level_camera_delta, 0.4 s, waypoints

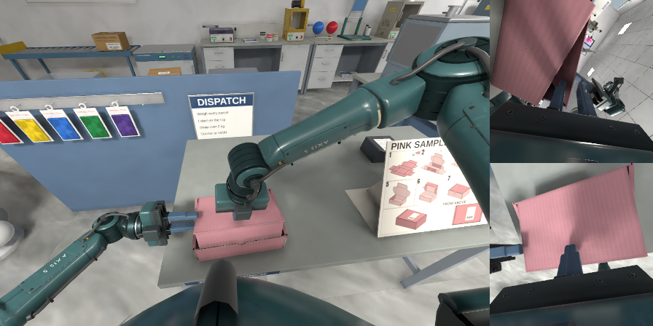R -20 415 259, -12 98 15, 98 10 15, 0. L -135 439 258, 99 2 11, -1 -95 33, 22. Base. Head -6 42. Camera 1359, 0 67 74, 100 0 0

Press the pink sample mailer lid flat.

R500501500500500500501 L436485490487499497512 B500500500
